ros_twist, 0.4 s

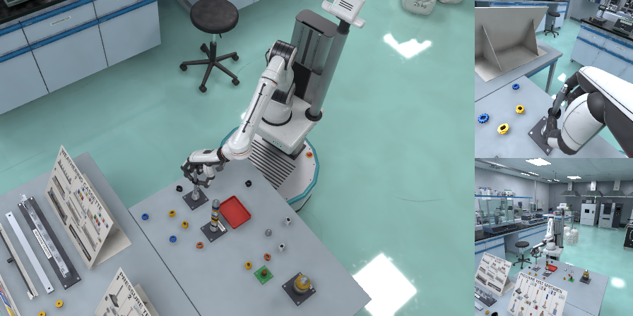R 690 0 152, 38 6 -92, 11 -99 -2, 12, tips 25 42 154, 25 88 156, 9 64 89, -14 61 79, -31 59 72. Base. Camera 1403 615 1805, -47 -28 -84, -61 79 8

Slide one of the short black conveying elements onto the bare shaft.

twist: {linear: {x: 0.001, y: 0.001, z: -0.183}, angular: {x: 0.00, y: 0.00, z: 0.00}}
gripper: {position: 0.000}
thumb: {thumb_x: 0.000, thumb_y: 0.000, thumb_z: 0.000}
index: {index_x: 0.000, index_y: 0.002, index_z: 0.002}
middle: {middle_x: 0.000, middle_y: 0.000, middle_z: 0.000}
ring: {ring_x: 0.000, ring_y: 0.000, ring_z: 0.000}
little: {little_x: 0.000, little_y: 0.000, little_z: 0.000}
cmd_vel: {linear: {x: 0.000, y: 0.000}, angular: {z: 0.000}}
